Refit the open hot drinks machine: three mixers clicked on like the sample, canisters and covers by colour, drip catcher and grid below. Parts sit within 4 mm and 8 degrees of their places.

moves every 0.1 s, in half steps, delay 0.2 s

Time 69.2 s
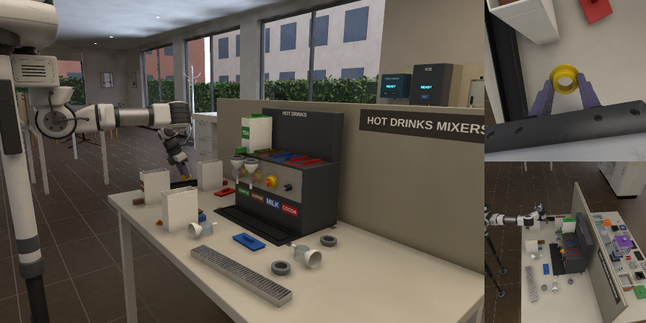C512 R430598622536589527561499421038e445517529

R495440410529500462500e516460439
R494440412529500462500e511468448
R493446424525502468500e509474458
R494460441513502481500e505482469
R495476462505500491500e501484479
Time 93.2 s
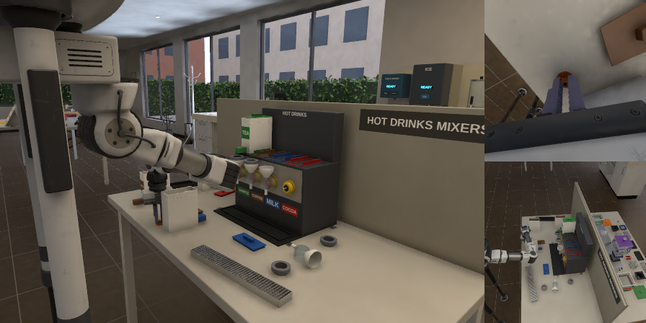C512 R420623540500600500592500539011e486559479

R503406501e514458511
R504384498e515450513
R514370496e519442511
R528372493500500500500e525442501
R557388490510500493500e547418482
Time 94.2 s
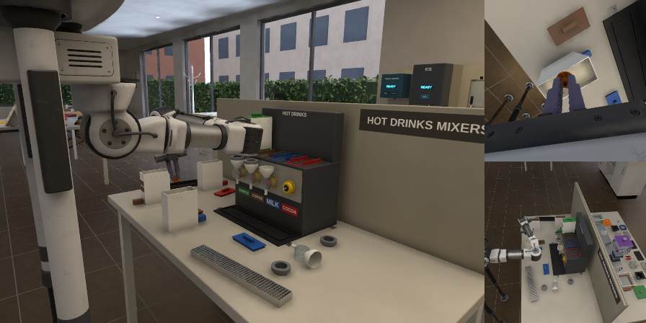C512 R445578536519595525590473535011e506530469

R627504473543506469500e553484388
R627508469541508470500
R628508466539510470500e535512377
R627510464539510470500
R628510462536512469500
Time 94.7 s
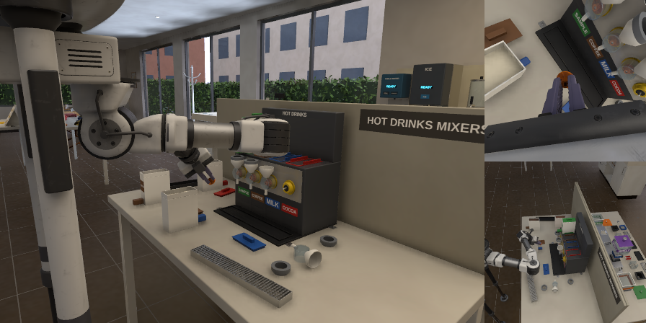C512 R475579530544572554580441514011e518527446

R625510461536512468500e506512395
R625510461535514466500e501512409
R623508461535514461500e494520427
R617506467535516457500e491532453
R608502475532516456500e492536477
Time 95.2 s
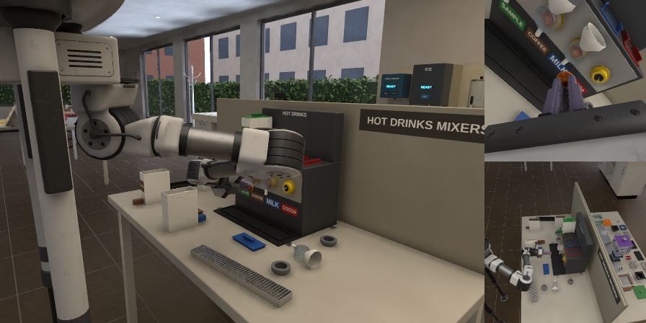C512 R512582519569531565556420478011e521533412

R583500494521512466500e495530498
R560500509510508480500e499516512
R532498511
hold
R500498500500500500500
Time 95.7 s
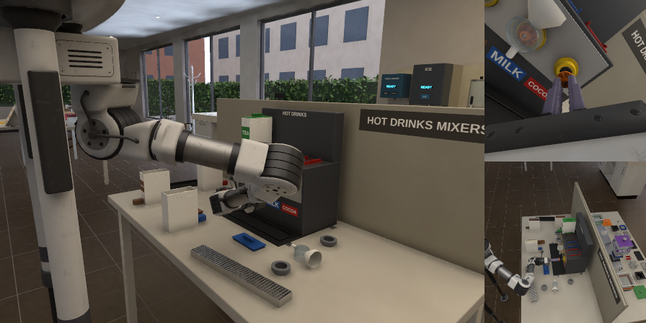C512 R531582517579501561532414460011e520538410

hold
R501500502
R505502506
R511502510502500499500
R518500514
R518500516
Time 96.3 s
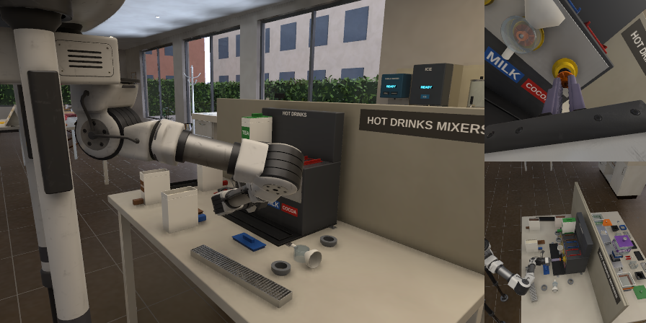C512 R532582518579501561531414460011e520539411

R518500514
R518500516
R518500516
R524500518
R524500518e502490514
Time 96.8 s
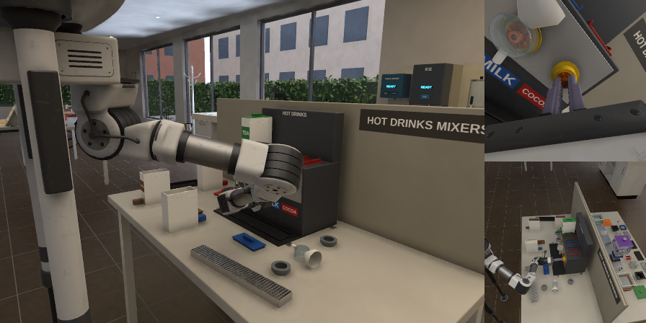C512 R536582521580500561531414459011e520539412

Re502490514
hold
hold
R511498508
R498498501
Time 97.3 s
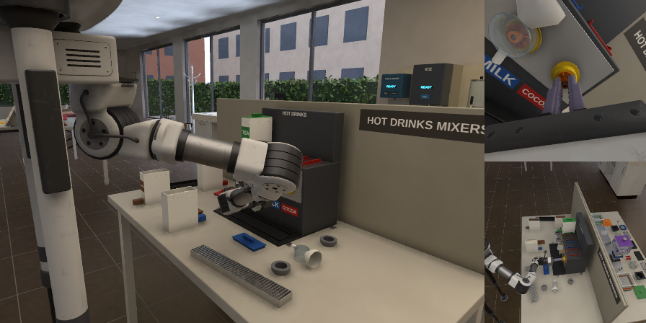C512 R537583521580500561531414459011e520539413

R496498497500500500500
hold
hold
R498498501500500500513
hold
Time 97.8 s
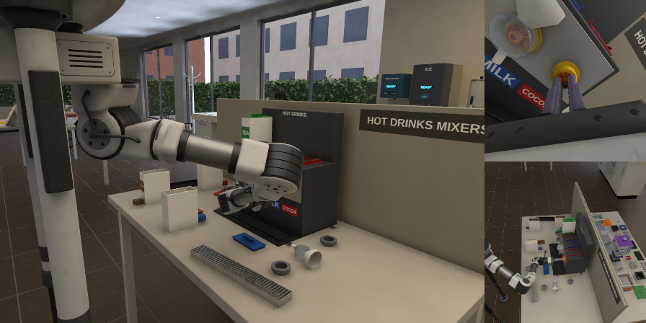C512 R537583521579500561532414459011e520539413

hold
hold
hold
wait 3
R482500484
R463502469496500502500
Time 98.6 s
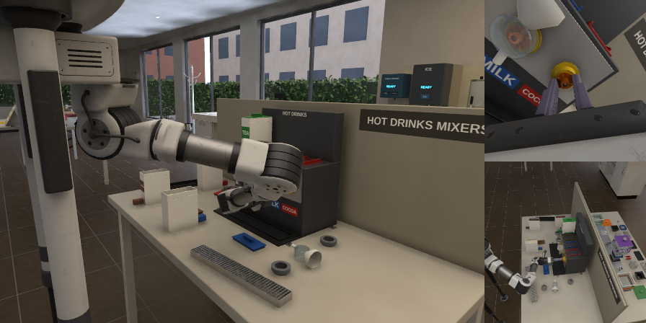C512 R536582521580500561532414459024e520538413

R463510460479500512500e503470479
R478516459459502522500
R500522458445500533500
R517526452441498539540
R525526441440496542540e495376471
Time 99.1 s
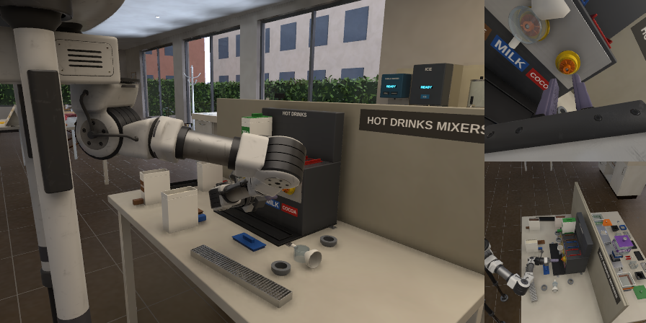C512 R530584513579516559539412473024e521533408

R531528434442496545540e487364482
R534530426445494548540e478370486
R536534421449492551540e476406482
R534536422451492552531e484456476
R530538428457490554500e495500480
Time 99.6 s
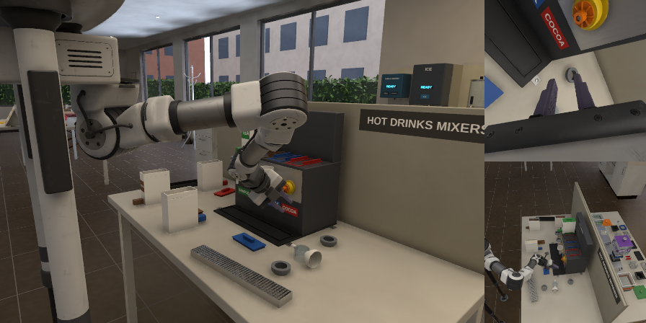C512 R536592497559571538570432521035e518501401

R522542434458486555500e505524497
R516544444462484556500
R506544462473486546500
R501542475484490532500
R498526487490494516500
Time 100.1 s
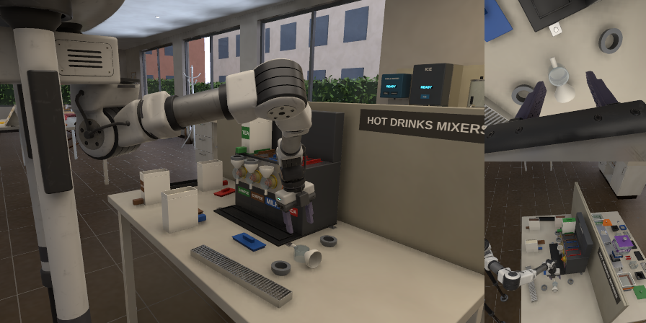C512 R543603479513599507587485548066e518500399

R498510496
hold
hold
R502524499502502499500e503508505
R503548501
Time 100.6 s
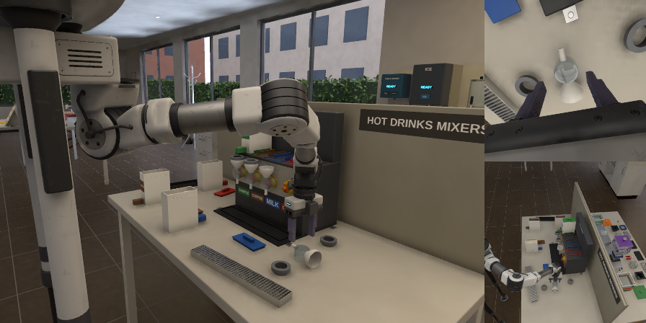C512 R543608476497600499585503553066e520507401

R501560502
R500556500499500498460
R499540498499500498460
R500522500500500500460
R503508501
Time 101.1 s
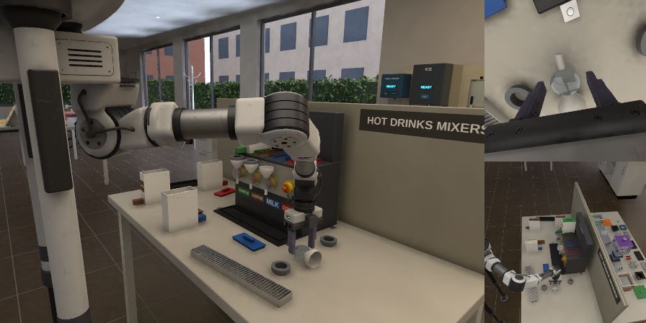C512 R544620476498600499585502552066e521514403

R500504500500500500460
R498500501500500500460
R498500501500500500490
R500500500500500500490
R500500500500500500490
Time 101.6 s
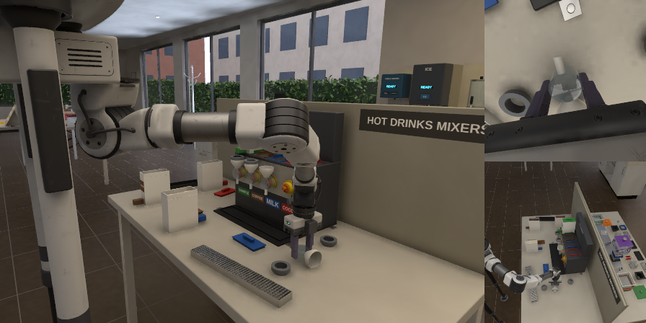C512 R544623476498600499586502552045e521516404

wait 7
R498476501501498497500e497476495
R498450505504494494500e495458489
R493440514509480478500e490440485
R485446525513464463500e488438484
R480454532513454452500
R477458535509452449500
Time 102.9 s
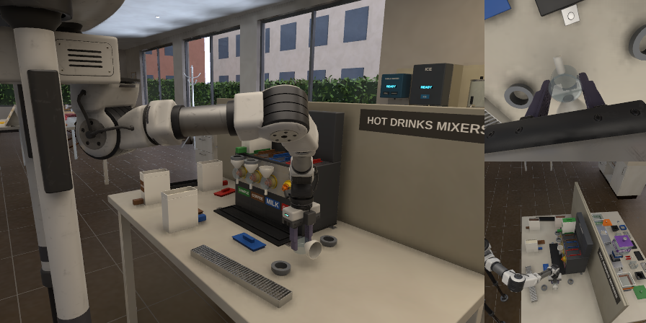C512 R543614477506600503582494557045e520508402

R473462537506452448500
R473462541503454445500
R474462543498456444500
R473460546495456443500e509522524
R473460546494458441500e512538525
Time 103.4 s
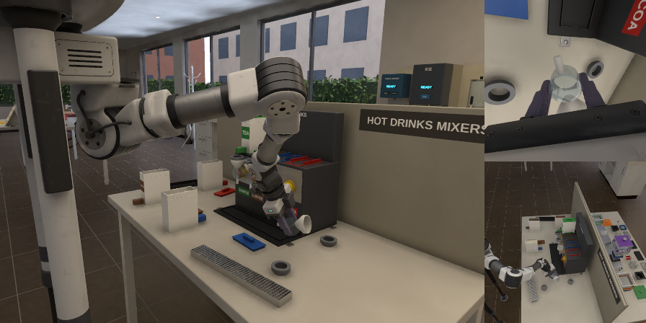C512 R536602488549584524533457584045e518498404

R475460545493462439500e513530541
R478462546491464438500
R480464547490466436500
R483466548490468436500e508536558
R487470548489470434500e507556543
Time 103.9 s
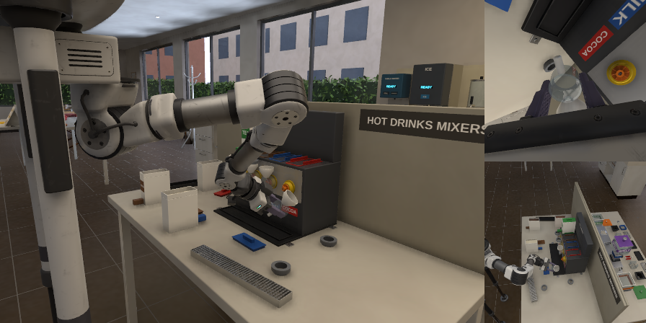C512 R530591500575551543476461589045e521504417

R494474547491476434500e507570530
R500476547494480436500e505576515
R508482540497486453500
R516490534499490470500
R512494521499496485500e500532487
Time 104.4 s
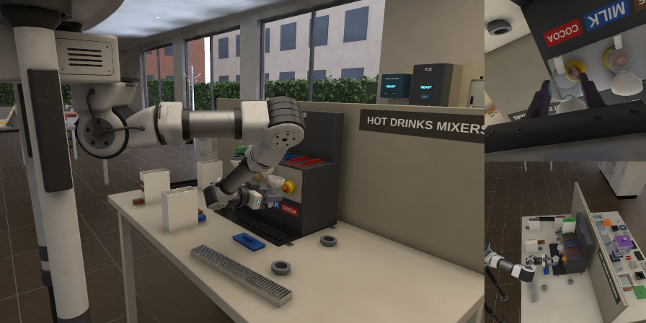C512 R528584512581509558442493581045e522520425

hold
R502500499500500500500
hold
R501500502
R510498506e501502493
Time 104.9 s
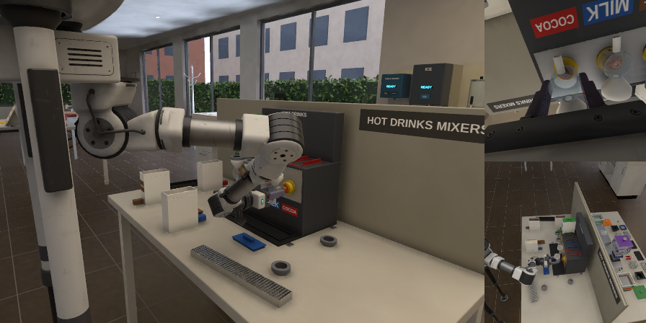C512 R530583516580501560440499580045e522524424

R517496512e501510484
R521498517e500518482
R522500518e500512491
R523502516
R520500515
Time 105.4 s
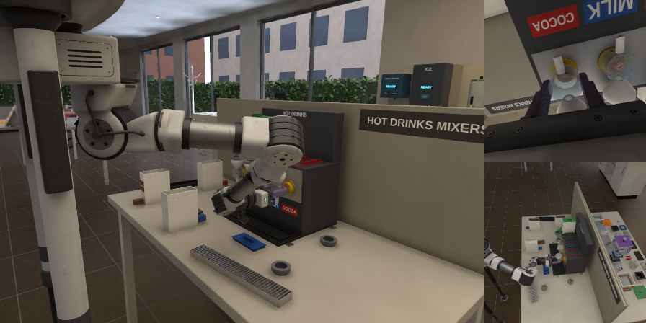C512 R533583518580501560440499580045e522526422

R518500516
R518498514
R514500511
R517500512
R518500514
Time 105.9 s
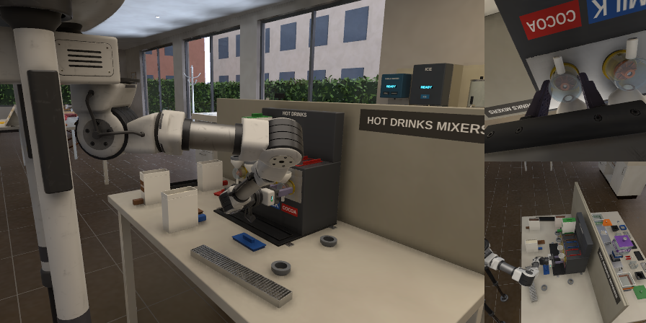C512 R538583522580501560440499580045e522527423

hold
hold
R507498506
R497498499500500500500
R496498497
hold
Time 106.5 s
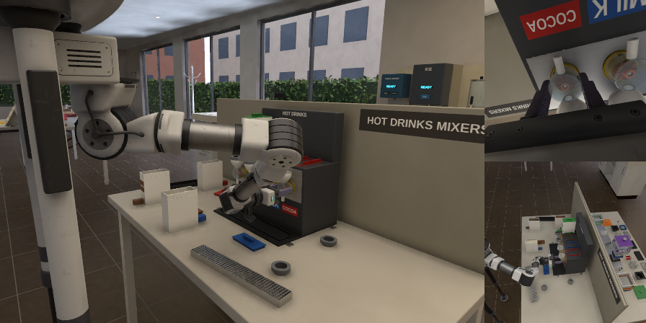C512 R538583522580501560440499580045e522527422

hold
R498498501500500500515
hold
hold
R500498500
R500500500
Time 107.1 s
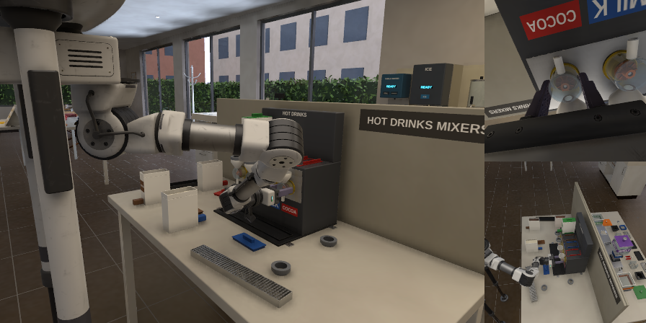C512 R538583522580501560440499580046e522527422

hold
hold
hold
R482500486
R464500471
R453502456498500505500
